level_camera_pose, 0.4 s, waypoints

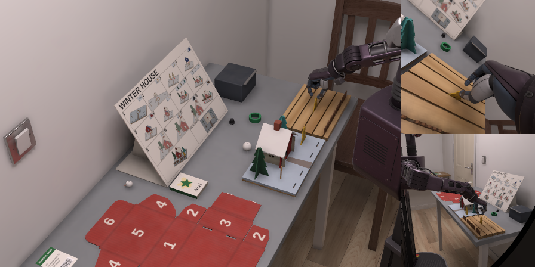R 329 1158 1611, -7 100 4, -84 -8 54, 6, tips 13 26 104, 13 52 105, 5 37 62, -8 34 55, -18 33 50. Base. Camera 1242, -3 63 78, 100 5 0
R582789653493600504416492554006t500500500i500500500m500500500r500500500l500500500 B500500500

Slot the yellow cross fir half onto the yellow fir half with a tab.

R583797653493600504416492554007
